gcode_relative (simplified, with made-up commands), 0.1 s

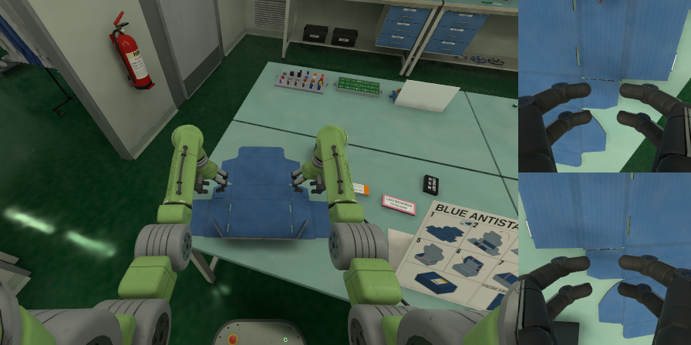R 585 -174 902, -1 15 -99, 0 99 15, 30, tips 18 -23 130, 18 23 131, -18 23 131, -18 -23 131. L 585 172 902, -2 -15 -99, 0 99 -15, 30, tips 19 23 131, 18 -23 130, -18 -23 130, -18 23 130. Base. Head 0 52. Camera 112 0 1603, 62 0 -79, 0 -100 0

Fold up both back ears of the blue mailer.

T1 G91 G1 X10.1 Y-4.5 Z-8.2 A0.0 B0.0 C0.0 S30.4
T2 G91 G1 X9.3 Y4.3 Z-8.4
